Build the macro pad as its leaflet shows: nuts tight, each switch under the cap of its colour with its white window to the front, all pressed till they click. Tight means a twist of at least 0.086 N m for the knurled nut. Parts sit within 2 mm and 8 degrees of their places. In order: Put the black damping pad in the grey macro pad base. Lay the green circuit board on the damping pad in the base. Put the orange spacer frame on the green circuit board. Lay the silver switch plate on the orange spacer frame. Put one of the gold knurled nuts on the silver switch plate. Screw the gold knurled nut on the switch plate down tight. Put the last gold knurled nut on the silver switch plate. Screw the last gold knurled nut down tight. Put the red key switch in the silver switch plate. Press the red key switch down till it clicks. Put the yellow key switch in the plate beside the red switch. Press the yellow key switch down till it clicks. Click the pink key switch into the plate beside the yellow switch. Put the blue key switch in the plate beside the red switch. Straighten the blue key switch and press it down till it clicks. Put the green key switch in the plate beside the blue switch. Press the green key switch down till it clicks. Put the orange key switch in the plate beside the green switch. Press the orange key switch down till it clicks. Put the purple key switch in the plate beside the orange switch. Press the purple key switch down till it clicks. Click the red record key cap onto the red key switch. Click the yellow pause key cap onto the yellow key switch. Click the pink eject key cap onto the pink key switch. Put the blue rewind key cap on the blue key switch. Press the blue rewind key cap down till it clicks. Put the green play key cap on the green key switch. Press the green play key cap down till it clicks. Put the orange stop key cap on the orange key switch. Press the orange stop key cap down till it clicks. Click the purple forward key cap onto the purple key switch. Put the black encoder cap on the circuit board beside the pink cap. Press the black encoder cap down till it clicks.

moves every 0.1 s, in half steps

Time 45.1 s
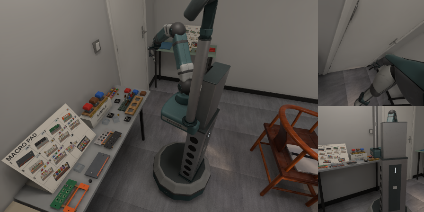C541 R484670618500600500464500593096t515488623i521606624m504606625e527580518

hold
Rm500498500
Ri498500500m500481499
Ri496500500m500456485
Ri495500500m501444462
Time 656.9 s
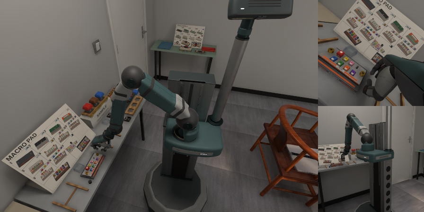C541 R407726408492599489403495522007t518531607i518563608m507543574e472594405

B434500497
B430500497
B427500497
B426500497
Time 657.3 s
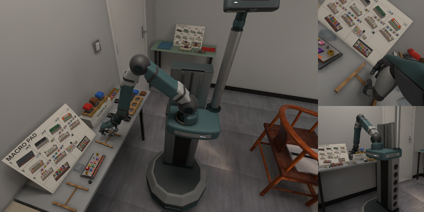C541 R412726438492599489403495522007t518531607i518563608m507543574e476594434

B425500497
B425500497
B426500497
B429500497
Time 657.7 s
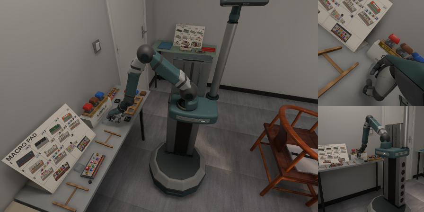C541 R417726469492599489403495523007t518531607i518563608m507543574e482594465

B432500498
B436500498
B441500498
B446500498
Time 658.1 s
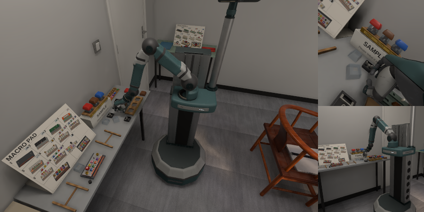C541 R422726495492599489403495524007t518531607i518563608m507543574e486594492

B453500498
B460500498
B467500499
B475500499
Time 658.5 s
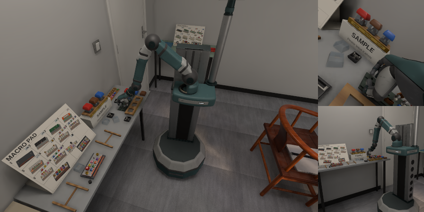C541 R425726511492599489403495524007t518531607i518563608m507543574e490594509

B483500499
B492500500
hold
hold
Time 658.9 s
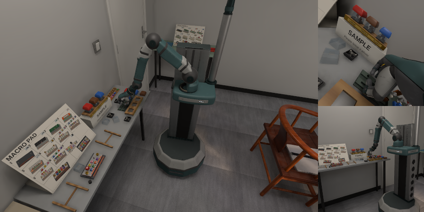C541 R425726515492599489403495524007t518531607i518563608m507543574e490594514

R484500513500502500500 B500500500
R466500529501504498500
R444500545503504500500
R431500554503506500500
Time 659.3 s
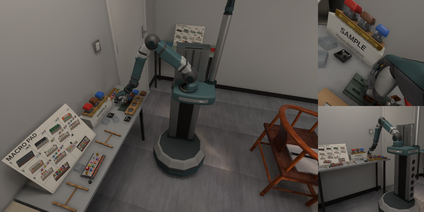C541 R417726521492599491404495527007t518531607i518563608m507543574e489596516

R422498562503506500500
R418498567503506500500
R418500570504506501500
R418500570504504501500
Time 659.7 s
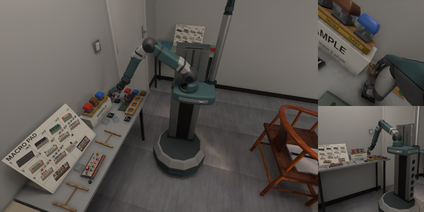C541 R402726533493599493405495530007t518531607i518563608m507543574e484603521

R423506564503504500500
R435514555503504500500
R456526537
R479532519
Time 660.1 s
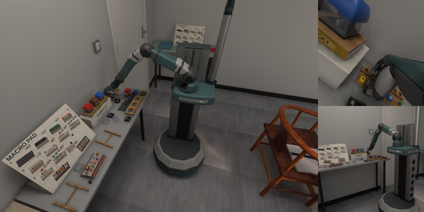C541 R388730544494600495405496532007t518531607i518563608m507543574e479613526

R495524506
hold
hold
hold
hold
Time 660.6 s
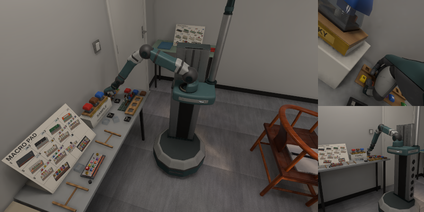C541 R388732544493600495406495532007t518531607i518563608m507543574e478616527

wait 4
R496510492500498500500
R494520482
R494526485500498500500
R498522493
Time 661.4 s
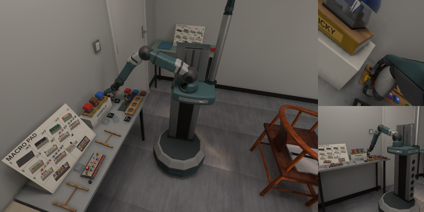C541 R387735542493600495405495531007t518531607i518563608m507543574e477619526

hold
R501504498
hold
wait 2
Rt500505500i500495500
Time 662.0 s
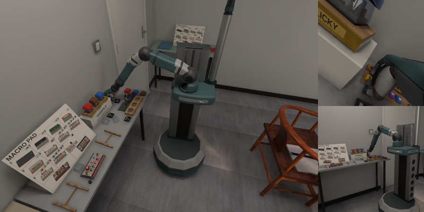C541 R387736542492600495405494531007t518531607i518563608m507543574e476620526

hold
hold
Rt500500499i500499499
Rt500502497i501496497m500500499
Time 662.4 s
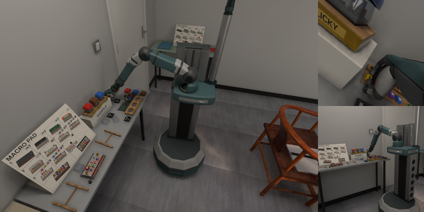C541 R387736542493600495405494531004t518533607i518561608m507543574e476620526

Rt500505496i501493496m500500497
R500496500t500506497
R500484500t501507497i501493497m500500497
R500468500m500500497
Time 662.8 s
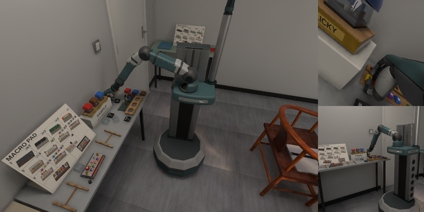C541 R387735542493600495405495531004t518533606i518560607m507543571e477619526

R500454500m500500497
R500452500m500500497
R500460500
R500474500m500500497
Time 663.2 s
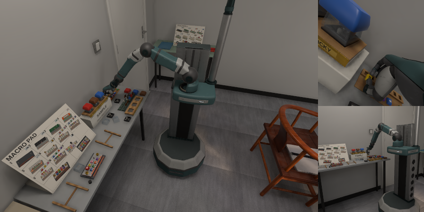C541 R387726542493600495405495531004t518532607i518560607m507544567e479613525

R500486500
Rm500500497
hold
hold
Rm500501499
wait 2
